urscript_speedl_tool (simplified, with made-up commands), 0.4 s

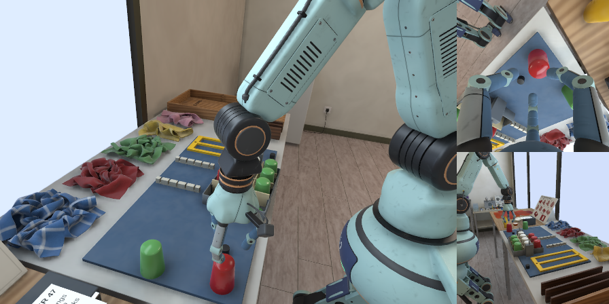R 34 415 382, 0 100 1, -100 0 -7, 53, tips 0 -34 147, 30 17 147, -30 18 147. Base. Camera 1331, 4 47 88, 100 -8 0

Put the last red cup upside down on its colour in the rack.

speedl(in_tool([0.027, 0.013, 0.021, 0.00, 0.00, 0.00]), a=5)
rq_move(161)
set_thumb([0.000, 0.000, 0.000])
set_index([0.000, 0.000, 0.000])
set_middle([0.000, 0.000, 0.000])
set_base([0.000, 0.000, 0.000])
